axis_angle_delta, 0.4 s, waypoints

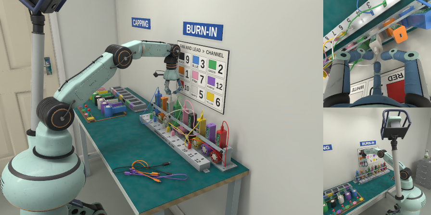R 613 148 205, -1 0 -100, 87 50 -1, 20, tips 0 -18 133, 15 9 132, -15 9 133. Base. Camera -134 -1077 683, 45 81 -37, 87 -49 -1

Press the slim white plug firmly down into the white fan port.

position: 0.0 0.0 -1.4; rotation: 0.95 -0.33 0.01 0.4; gripper: 1.9; thumb: 0.0 0.0 0.0; index: 0.0 0.0 0.0; middle: 0.0 0.0 -0.1
base: 0.0 0.0 0.0
